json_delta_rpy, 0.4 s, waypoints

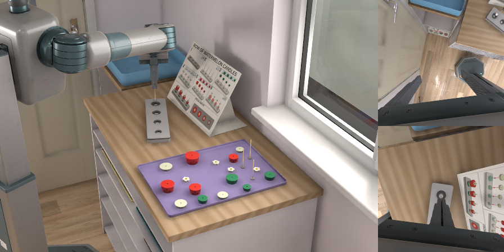R 689 44 120, 0 1 -100, 75 -66 0, 2. L 384 546 435, 0 0 -100, 0 -100 0, 128. Base. Camera -868 -1659 1238, 63 60 -50, 69 -73 -1

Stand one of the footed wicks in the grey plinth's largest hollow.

{"right": {"position": {"x": 0.2, "y": -1.7, "z": -23.3}, "rotation": {"roll": 0.0, "pitch": -0.1, "yaw": 0.0}, "grip": 0.00}, "left": {"position": {"x": 0.3, "y": 0.0, "z": 0.0}}, "base": {"forward": 0.0, "left": 0.3, "turn_left": 0.0}}
